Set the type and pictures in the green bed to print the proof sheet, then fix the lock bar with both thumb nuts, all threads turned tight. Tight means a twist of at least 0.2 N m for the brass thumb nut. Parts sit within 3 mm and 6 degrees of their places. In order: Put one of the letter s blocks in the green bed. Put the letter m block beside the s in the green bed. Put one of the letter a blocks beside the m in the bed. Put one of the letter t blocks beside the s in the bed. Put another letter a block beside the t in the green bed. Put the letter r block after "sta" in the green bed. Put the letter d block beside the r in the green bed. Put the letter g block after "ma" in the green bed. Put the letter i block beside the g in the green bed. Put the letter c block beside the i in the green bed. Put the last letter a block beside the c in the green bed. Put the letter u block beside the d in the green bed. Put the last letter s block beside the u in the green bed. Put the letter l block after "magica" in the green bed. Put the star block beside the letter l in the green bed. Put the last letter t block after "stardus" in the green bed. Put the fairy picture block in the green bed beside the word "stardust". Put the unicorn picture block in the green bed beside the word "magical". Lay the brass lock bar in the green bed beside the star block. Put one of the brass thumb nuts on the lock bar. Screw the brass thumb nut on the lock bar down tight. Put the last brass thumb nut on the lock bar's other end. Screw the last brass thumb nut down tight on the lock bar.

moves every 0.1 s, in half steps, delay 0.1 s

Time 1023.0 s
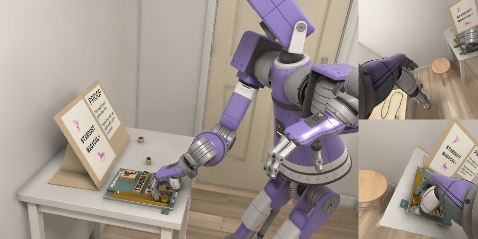C523 R502672491500600500405500532034t515522625i523571625m506572625r490540566e552643552 L572591417500600500599500517096t515512623i521394624m504394625r487393622e667566422

R500500500500474500500
R499500502500454500500
R499500502500438500500e472496564
R501500503500428500500
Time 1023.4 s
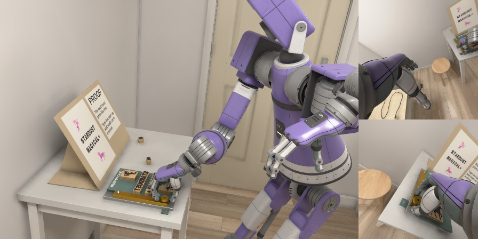C523 R502672491500600500401500515034t515522625i523571625m506572625r490540566e551644557 L572591417500600500599500517096t515512623i521394624m504394625r487393622e667566422

R499500502500426500500
R500500500500426500500
R500498500498426499500
R500498500498426499500e452466565
